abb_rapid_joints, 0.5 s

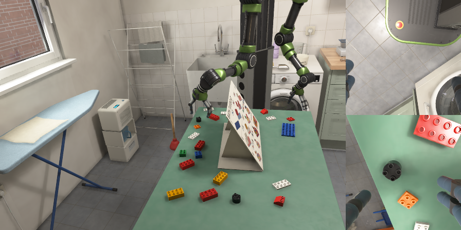R joints 72 3 93 -40 -81 -104, 148 -656 946, 0 -7 -100, 82 58 -4, 89, tips 0 -53 146, 12 53 146, -12 53 146. L joints 0 -29 79 0 -87 0, 104 219 721, 4 0 -100, -100 0 -4, 126, tips 0 75 145, 12 -74 147, -12 -74 147. Torso joints 802. Base. Camera 1329 -1341 1627, -82 36 -44, 44 89 -11
T_ROB_R: MoveAbsJ [71.6,2.6,92.8,-39.8,-80.5,-104.4], vmax, fine, tool0;
T_ROB_R: g_MoveTo 89.2;
T_ROB_R: Set_thumb [0.0,-53.1,145.9];
T_ROB_R: Set_index [11.5,53.2,146.4];
T_ROB_R: Set_middle [-11.5,53.2,146.4];
T_ROB_L: MoveAbsJ [-0.1,-29.2,78.6,0.2,-87.2,-0.3], vmax, fine, tool0;
T_ROB_L: g_MoveTo 126.1;
T_ROB_L: Set_thumb [0.0,75.2,145.4];
T_ROB_L: Set_index [11.5,-74.0,146.6];
T_ROB_L: Set_middle [-11.5,-74.0,146.6];
Set_torso [802.2];
Set_base [0.0,0.0,0.0];

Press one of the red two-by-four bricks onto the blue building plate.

T_ROB_R: MoveAbsJ [74.1,4.6,91.7,-37.1,-109.8,-66.0], vmax, fine, tool0;
T_ROB_R: g_MoveTo 69.0;
T_ROB_R: Set_thumb [0.0,-49.6,145.4];
T_ROB_R: Set_index [11.5,47.9,145.7];
T_ROB_R: Set_middle [-11.5,48.0,147.5];
T_ROB_L: Set_index [11.5,-74.1,146.5];
T_ROB_L: Set_middle [-11.5,-74.1,146.5];
Set_base [0.1,0.0,0.0];
